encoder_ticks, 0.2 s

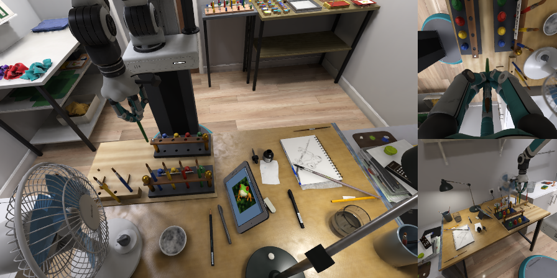R joints -2 10 117 -1 52 62, 508 14 279, 1 -1 -100, 51 -86 1, 4, tips 0 -10 146, 10 -4 147, 6 8 146, -6 7 147, -9 -3 147. Torso joints 698. Base. Camera 964 244 668, -65 -2 -76, 6 100 -7
2026,2165,3381,2040,2641,2748,4,0,-10,146,10,-4,147,6,8,146,-6,7,147,-9,-3,147,698,0,0,2048

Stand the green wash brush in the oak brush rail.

1960,2151,3399,2046,2643,2571,13,0,7,134,-18,6,125,-9,-13,127,11,-15,125,18,6,126,698,0,0,2048
